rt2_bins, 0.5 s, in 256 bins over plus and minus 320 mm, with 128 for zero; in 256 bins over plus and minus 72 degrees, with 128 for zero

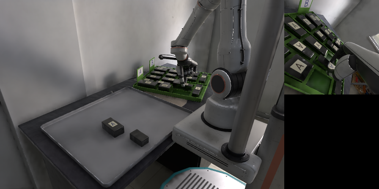R 427 -267 53, -13 -5 -99, 33 -94 1, 13, tips 22 43 176, 21 91 177, 9 64 89, -15 61 79, -31 59 72. Camera -193 732 573, 62 -63 -46, -71 -70 0

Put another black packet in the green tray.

0 128 129 124 127 130 129 255 128 128 128 128 128 128 128 128 128 128 128 128 128 128 128
